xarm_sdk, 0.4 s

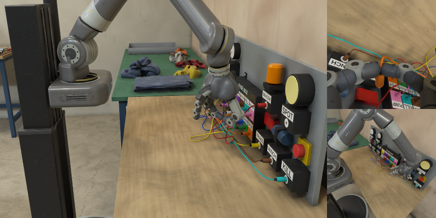R 549 -260 191, 18 24 -95, -58 81 10, 0, tips 0 -14 158, 30 95 176, 0 9 159, -30 105 172. Base. Camera 290 -1255 573, 6 95 -32, 100 -7 -1
arm.set_servo_cartesian([548.8, -260.4, 190.6, 174.0, 16.4, -146.3])
arm.set_gripper_position(0)
arm.move_thumb(0.0, -14.1, 157.5)
arm.move_index(30.3, 94.9, 176.2)
arm.move_middle(0.0, 8.7, 159.4)
arm.move_ring(-30.3, 105.2, 172.1)
base.move(0.0, 0.0, 0.0)

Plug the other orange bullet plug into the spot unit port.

arm.set_servo_cartesian([586.6, -332.6, 200.6, 173.7, 17.4, -167.1])
arm.move_thumb(0.0, -4.9, 152.4)
arm.move_index(30.3, 94.6, 176.3)
arm.move_middle(0.0, -6.2, 150.4)
arm.move_ring(-30.3, 107.9, 170.3)
base.move(-0.1, 0.0, 0.0)
